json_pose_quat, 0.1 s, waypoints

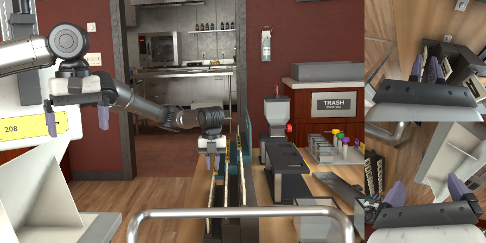R 552 45 358, 0 0 -100, 0 -100 0, 94. L 251 555 97, 0 1 -100, 57 82 1, 18. Base. Camera 1329 -110 508, -87 45 -19, 46 89 -5
{"right": {"position": [0.552, 0.045, 0.358], "rotation": [0.000, 1.000, 0.000, 0.000], "gripper": 0.094}, "left": {"position": [0.251, 0.555, 0.097], "rotation": [0.001, 0.300, 0.954, 0.003], "gripper": 0.018}, "base": [0.000, 0.000, 0.000]}

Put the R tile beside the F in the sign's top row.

{"right": {"position": [0.552, 0.045, 0.357]}, "left": {"position": [0.261, 0.549, 0.090], "rotation": [0.003, 0.300, 0.954, 0.003]}}
